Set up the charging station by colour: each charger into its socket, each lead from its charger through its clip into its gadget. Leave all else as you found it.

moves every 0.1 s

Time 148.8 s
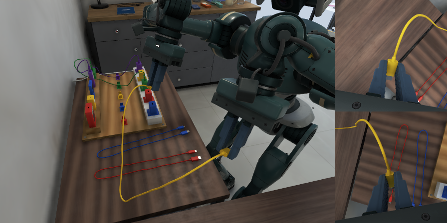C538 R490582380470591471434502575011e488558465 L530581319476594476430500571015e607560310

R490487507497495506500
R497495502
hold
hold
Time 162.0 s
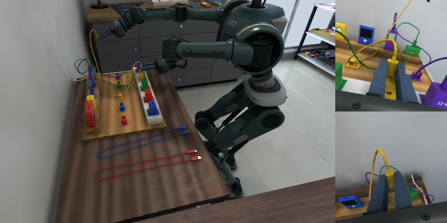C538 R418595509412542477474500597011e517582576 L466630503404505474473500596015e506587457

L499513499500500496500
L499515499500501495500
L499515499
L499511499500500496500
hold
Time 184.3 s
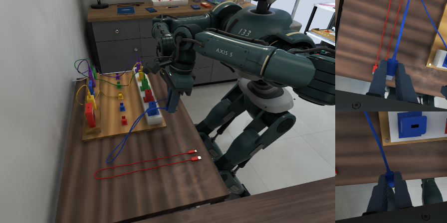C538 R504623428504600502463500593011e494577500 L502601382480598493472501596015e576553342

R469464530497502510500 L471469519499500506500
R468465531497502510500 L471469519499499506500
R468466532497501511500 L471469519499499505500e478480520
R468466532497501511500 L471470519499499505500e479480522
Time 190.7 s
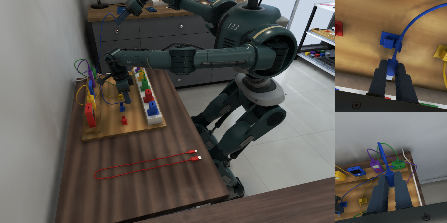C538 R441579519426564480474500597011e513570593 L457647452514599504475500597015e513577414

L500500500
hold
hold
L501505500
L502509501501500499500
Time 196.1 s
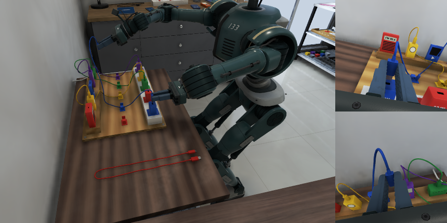C538 R424595486412542477474500597011e497580569 L485627433404506474474500597015e524581386

L500509499e504513496
L500507500e504512496
L500506501500500499500e504511496
L500506500e504510496
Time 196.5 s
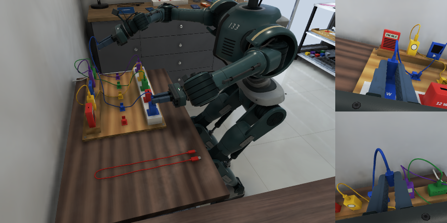C538 R424595485412542477474500597011e497580569 L485630432404507474474500597015e525586384

L500506500
hold
R499500500
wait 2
L500507500501500498500
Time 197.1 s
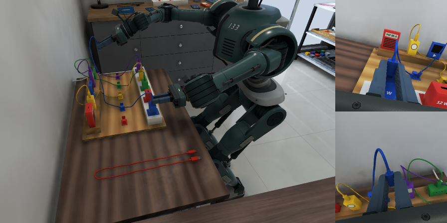C538 R424595486412542477474500597011e497580569 L485630432404506474474500597015e526587384

L500510500e504510497
L500513500501500497500e506513494
L499515500500500495500e506512494
hold
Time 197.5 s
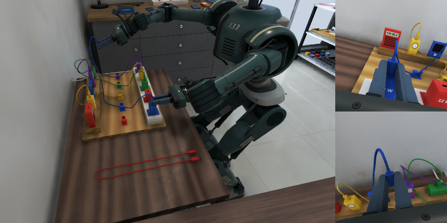C538 R424595486412542477474500597011e497580569 L485632432404506473473499596015e527591383

hold
L500506500500501498500
L500502500500501499516e503503497
L499501500e504504496
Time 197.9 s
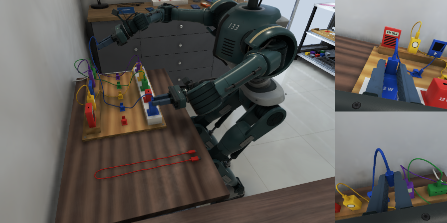C538 R424596486413543477474500597011e497580569 L485632432404507474474500596025e528592382

L499498500
hold
L501499500500500499497
L504494501502500493500e506497491
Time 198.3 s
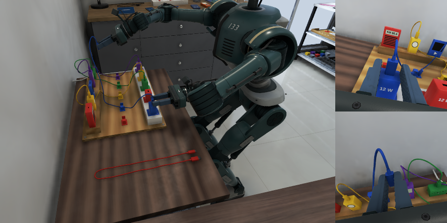C538 R424595486412542477474500597011e497580569 L485632432404509474474500597028e529592381

L507487502503501486500e512493484
L508481501504502482500e515485479
L506478501504502482500e512478482
L504476501504501482500
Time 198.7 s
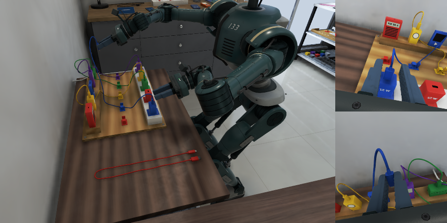C538 R424595485412542477474500597011e497580569 L488625433408531477476500597028e534587374

R499502498 L502475501503501482500
R496510488500500502500 L502475498503502481500
R493520475499500504500 L502476495504502481500
R490529466499500505500 L502478492504502481500
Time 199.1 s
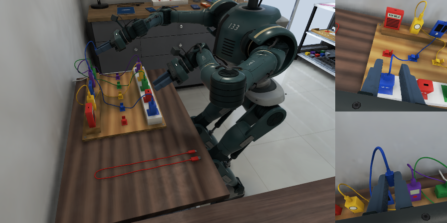C538 R422601479411539476474500597011e496583565 L489613432420558482478501598028e539575368

R487534463499500506500 L502479489504501482500
R484539466499500506500 L502482485504501482500
R483541472498500505500 L502484482504501481500
R484537482498500505500 L503486479504501481500
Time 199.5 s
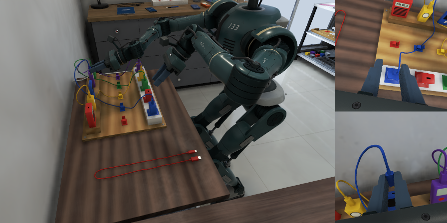C538 R415617465408532476475500597011e494593550 L489605425438578488480500598028e548568363

R486528492499500505500 L503487479504502482500
R492516498 L503488479503501488500
R497506499 L503488479501501493500
L503490482500500497500
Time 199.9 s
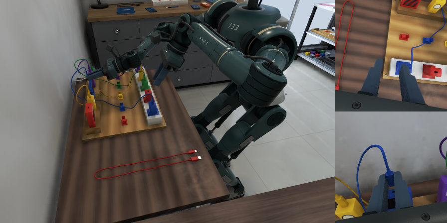C538 R412623464407528476475500597011e494598546 L491601418451587492482499598028e555566359

L502492486
L501497493
R500500501500500501500
hold
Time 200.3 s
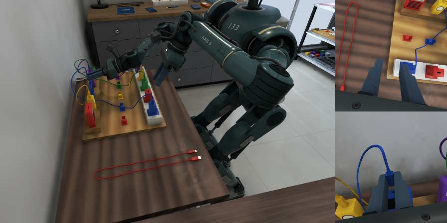C538 R412623464407528476475500597011e494598546 L491599414451587492482499598028e558566358

hold
hold
R501503500499500499500
R502506500
R502507500499500499500
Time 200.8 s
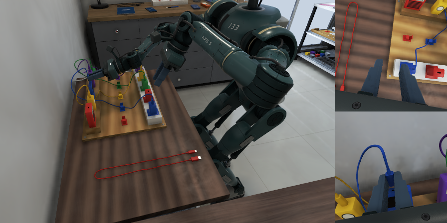C538 R413624464407528475475501597011e495599546 L491599414451587491482500598028e558566358

R501506500
R500505500
R500506500500500499500
hold
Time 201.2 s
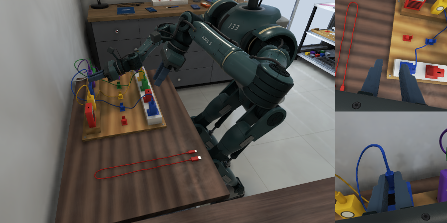C538 R413625464407528475474501597011e495600546 L491599414451587491482500598028e558566358

hold
R501508499
R501511499501500498500
R501514500501500497500
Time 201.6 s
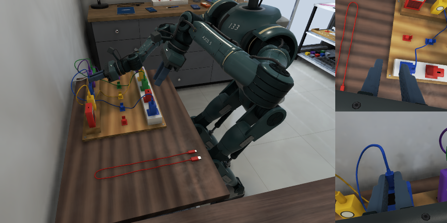C538 R413625464407527475475501597011e495600546 L492598414451587491482500598028e558566358

R500517501501499495500
R500520501501499494500
R500523500502500494500
R500520499
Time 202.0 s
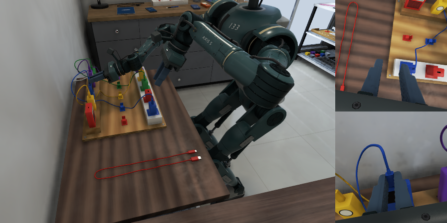C538 R413627464408529475474501597011e495601546 L492598414451587491482500598028e558566358

hold
hold
R501509500500500498500
R501502500500500500516
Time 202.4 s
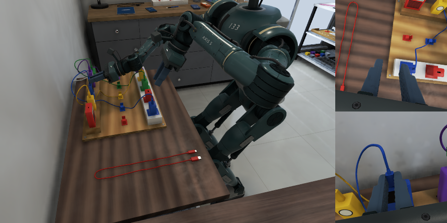C538 R413627464407528475475501597011e495601545 L492599414451587491482500598028e558566358

R500501500500500500500
hold
R500498500 L500499500
R502499500500500500497
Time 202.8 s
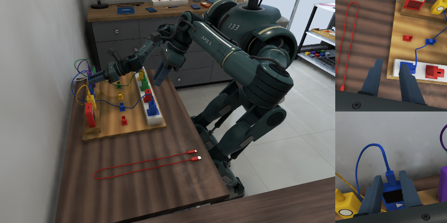C538 R413627464407528475475501597027e495601546 L491599414451587491482500598028e558566358

R513499503
R526497507500500499500
R535489509501500493500
R535479509502501488500e497478517
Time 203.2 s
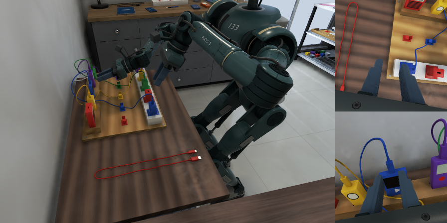C538 R424624467409534476475502597024e496600552 L491599414451587492482500598028e558566358

R532469508503502484500e495469512
R528464508504502481500e495468507
R525461510504502480500e496469504
R524461513504502480500e497469503
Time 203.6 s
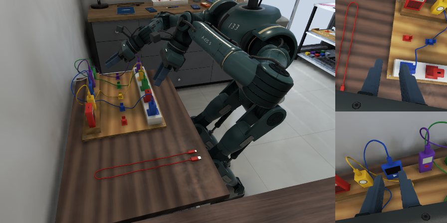C538 R435609471420557481478502598024e494588555 L491599414451587491482500598028e558566358

R524463517504502480500e498468503
R522466520504502480500 Le501498500
R518471520504502480500
R513479516504502482500
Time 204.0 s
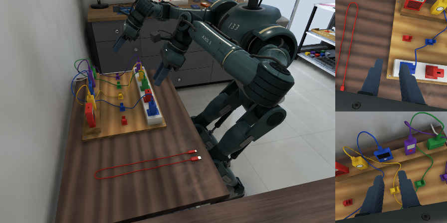C538 R444596479439578487481502598024e494575557 L491598414451587491482500598028e558565358

R508489508503501488500
hold
hold
hold
B500502503
